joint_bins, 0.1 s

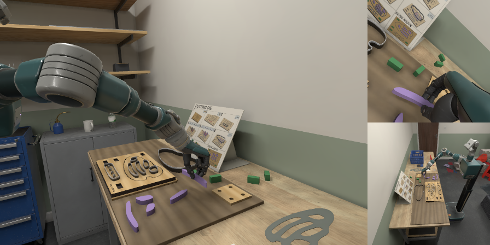R joints 97 56 -123 92 58 -35 56, 620 -287 88, 0 -1 -100, 100 2 0, 8, tips 15 35 124, 23 58 125, 6 59 125, -10 40 60, -21 39 54. Torso joints 817. Base. Camera 244 -917 416, 46 87 -19, 88 -48 -5

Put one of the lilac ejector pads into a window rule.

131 127 125 129 152 136 89 0 128 128 128 128 128 128 128 128 128 128 129 127 128 129 127 128 128 128 128
